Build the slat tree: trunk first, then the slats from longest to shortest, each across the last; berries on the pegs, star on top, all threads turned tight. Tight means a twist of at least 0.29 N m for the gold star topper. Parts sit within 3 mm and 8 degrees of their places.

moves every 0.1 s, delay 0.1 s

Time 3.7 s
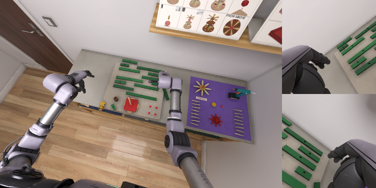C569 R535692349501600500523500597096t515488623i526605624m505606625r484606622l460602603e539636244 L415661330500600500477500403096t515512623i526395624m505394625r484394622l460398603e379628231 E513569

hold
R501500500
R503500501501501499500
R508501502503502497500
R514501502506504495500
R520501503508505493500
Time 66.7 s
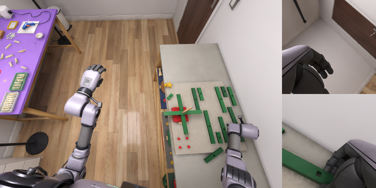C569 R677714270500599514600499505023t514529624i522564625m505569626r489540565l473538559e596637210 L447635330508572569471568432042t515482624i523424625m505425625r487424622l466424609e423652210 E513569

R497499500t505524491i498480493m500483493r500500497
R497494499l500500498
R497485499r500500497l500500498
R498478500t506524491l500500498
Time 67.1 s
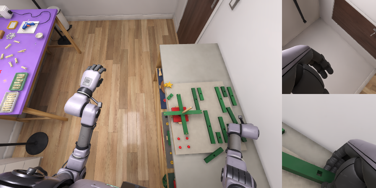C569 R677713269500599514600500505020t513531623i522565626m505568625r489540561l473538556e596637209 L447635330508572569471568432042t515482624i523424625m505425625r487424622l466424609e423652210 E513569

R500480500t505526490i499482493m500488495r500501497l500501498
R501485501
R499494500
R500497500t504527490r500501499l500501498
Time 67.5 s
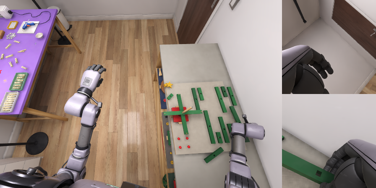C569 R677705269500599514600500505020t515529624i522564625m505565624r488541557l473538553e597637203 L447635330508572569471568432042t515482624i523424625m505425625r487424622l466424609e423652210 E513569

hold
hold
R493495497
R484489494
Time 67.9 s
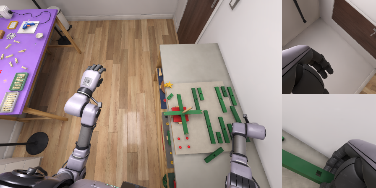C569 R677704269499599514600500505020t515529624i522564625m505565624r488542557l472539551e598637202 L447635330508572569471567432042t515482624i523424625m505425625r487424622l466424609e423652210 E513569

R473483488
R465479486
R461476485
R463477486
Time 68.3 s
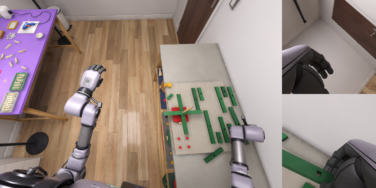C569 R666698265500599514600499505020t515529624i522564625m505565624r488542556l472539551e597638188 L447635330508572569471567432042t515482624i523424625m505425625r487424622l466424609e423652210 E513569

R471482489
R481488493
R491494497
hold
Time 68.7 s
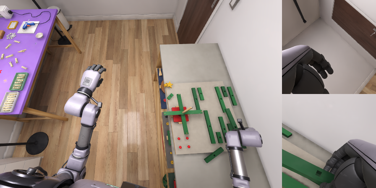C569 R654690261500599514600499505020t515529624i522564625m505565624r488542556l472539551e597636176 L447635330508572568471567432042t515482624i523424625m505425625r487424622l466424609e423652210 E513569

hold
Rm500490496r500501499l500501500
B500501500
B498509500
B494524501
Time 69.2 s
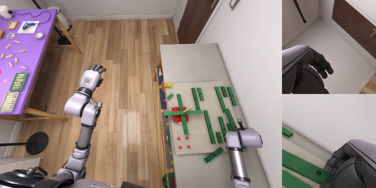C569 R653690260499599514600500505020t515529624i522564625m505565624r488543556l472540551e597635176 L447635330508572569471568432042t515482624i523424625m505425625r487424622l466424609e423652210 E513569

B490539501
B488548502
B488550502
B490544501
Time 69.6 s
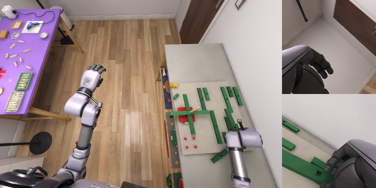C569 R651689258499599514600500505020t515529624i522564625m505565624r488543556l472540551e595635174 L444635329508572569471567432042t515482624i523424625m505425625r487424622l466424609e421651208 E513569

B492532500
B496514500
hold
hold
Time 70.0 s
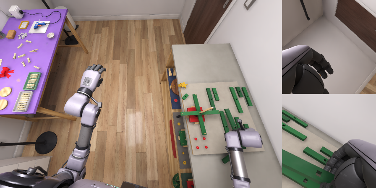C569 R651689259499599514600500504020t515529624i522564625m505565624r488543556l472540551e594634175 L445634332509572568470567433042t515482624i523424625m505425625r487424622l466424609e420651211 E513569

hold
hold
hold
hold
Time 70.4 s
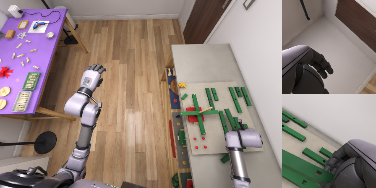C569 R651689259500599514600500504020t515529624i522564625m505565624r488543556l472540551e594634175 L446634332509572568470567432042t515482624i523424625m505425625r487424622l466424609e421651211 E513569

R492490504
R482479509
R473469514501501500500
R467462516
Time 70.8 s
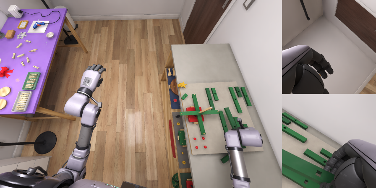C569 R648684261500599514600500504020t515529624i522564625m505565624r488543556l472540551e594635175 L446634332509572568470567432042t515482624i523424625m505425625r487424622l466424609e421651211 E513569

R465459518501501501500
R465459518501501501500
R465458518501501501500
R464458518501501501500
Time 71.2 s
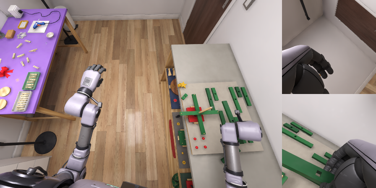C569 R634668268500599516600500502020t515529624i522564625m505565624r488543556l472540551e588640182 L446634332509572568470568432042t515482624i523424625m505425625r487424622l466424609e421651211 E513569

R464460519501501500500
R462463520501501500500t504528489i498482493m500491497
R458478521501501501500
R456494522
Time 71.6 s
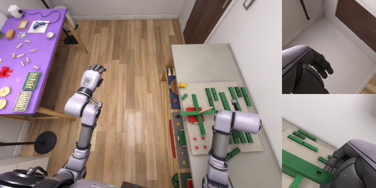C569 R619651276500598518600500500020t515529624i522564625m505565625r488543556l472540551e573647201 L446634332509572569470568433042t515482624i523424625m505425625r487424622l466424609e421651211 E513569

R459503520
R470504515501500500500
R485503508
hold
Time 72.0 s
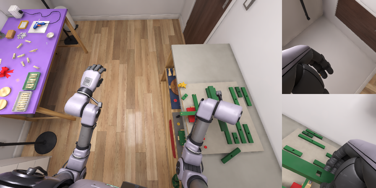C569 R603650284499598519600501500020t514529624i522564625m505566625r488543556l472540551e549650215 L446634332509572569470568433042t515482624i523424625m505425625r487424622l466424609e421651211 E513569

hold
R500500500
hold
R500503500499501500500
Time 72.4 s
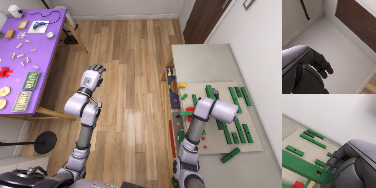C569 R601650285499598519600501500020t514529624i522564625m505566625r488543556l472540551e547650216 L446634332509572568470568433042t515482624i523424625m505425625r487424622l466424609e421651211 E513569

R501506500498502500500
R501509501
R500511501499501500500
R500513500
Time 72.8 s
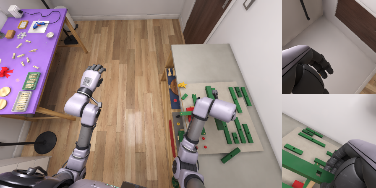C569 R602652285500598517600501498020t514529624i522564625m505566625r488543556l472540551e547650216 L446634332509572568470568433042t515482624i523424625m505425625r487424622l466424609e421651211 E513569

R500513499
R500510499
R500506500
hold
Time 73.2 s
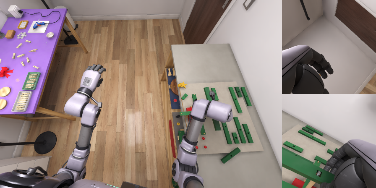C569 R602657285500599517600501498020t514529624i522564625m505566625r488543556l472540551e546650213 L446634332509572568470567432042t515482624i523424625m505425625r487424622l466424609e421651211 E513569

hold
hold
R500506500
R500513500
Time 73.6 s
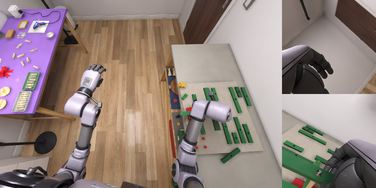C569 R602658285500599517600501498020t514529624i522564625m505566625r488543556l472540551e546651213 L446634332509572568470568433042t515482624i523424625m505425625r487424622l466424609e421651211 E513569

R500524500
R500533500
R500539500
R500541500
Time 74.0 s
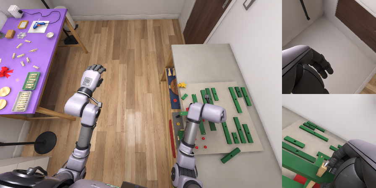C569 R602670285500599517600501498020t514529624i522564625m505566625r488543556l472540551e545651209 L446634332509572568470567432042t515482624i523424625m505425625r487424622l466424609e421651211 E513569

R500541500
R500538500501500500500
R500532499
R500524500
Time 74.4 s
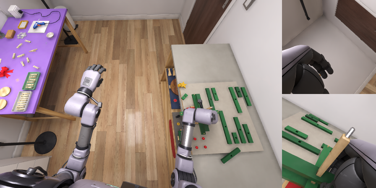C569 R602687285500599517600501498020t514529624i522564625m505566625r488543556l472540551e544652203 L446634332509572568470567432042t515482624i523424625m505425625r487424622l466424609e421651211 E513569

R500515500
R500507500
hold
Rt505527489i498481492m500491497
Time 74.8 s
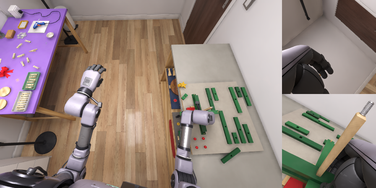C569 R602692285500598517600501498020t514529624i522564625m505566625r488543556l472540551e544652202 L446634332509572568470567432042t515482624i523424625m505425625r487424622l466424609e421651211 E513569

hold
hold
Rt503514496i499490497m500495499
Rt499500500i500500501m500500499
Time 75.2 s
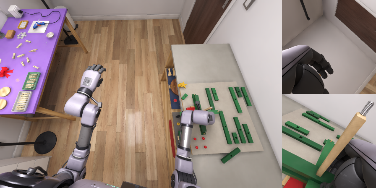C569 R602692285500598517600501498021t515529624i522564625m505566625r488543556l472540551e544652202 L446634332509572568470567432042t515482624i523424625m505425625r487424622l466424609e421651211 E513569

Ri500501500m500501500
R500501500t499500500
Rt500500499i500500499m500501500
Rt501499500i500501500m500501500
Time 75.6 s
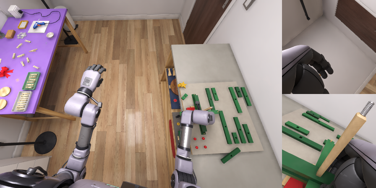C569 R602692285500598517600501498025t514527624i522566625m505567625r488543556l472540551e544652202 L446634332509572568470568432042t515482624i523424625m505425625r487424622l466424609e421651211 E513569

Rt501495500i500505500m500505500
Rt501494500i501507500m500505500r500498505l500499504
Rt501495500i501508500m500503500r500499505l501498505
Rt500498500r500499505l501498506
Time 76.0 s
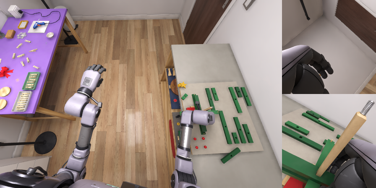C569 R602692285500598517600501498034t515522624i523571625m505572625r488542558l472539553e544652202 L446634332509572568470567432042t515482624i523424625m505425625r487424622l466424609e421651211 E513569

R500497499i500503500r500499505
R500492496t500501500i500502500r500498505l500499503
R504485490t501506500i500497500m500497499r500499503l500500501
R511479482t501512498i499494499m500494498r500500498l500501498
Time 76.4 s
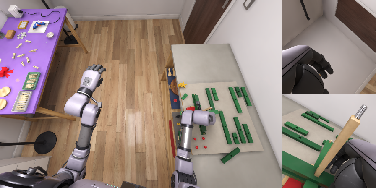C569 R602690284500598517600501498037t515522624i523575625m505572625r489540565l473537559e544652201 L446634332509572568470568433042t515482624i523424625m505425625r487424622l466424609e421651211 E513569

R524484479499499500500t500498500i500499500m500501500r500500501l500500501
R538497480t500494501i500501501
R548509483499499500500
R551516483499499499500
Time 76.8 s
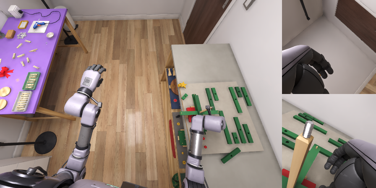C569 R614686275499599517600501499035t515522624i523573625m505572625r489540566l473537559e555652194 L446634332509572568470567433042t515482624i523424625m505425625r487424622l466424609e420651211 E513569

R551520484499499499500
R551520484499499500500
R552521483499499500500
R552520483
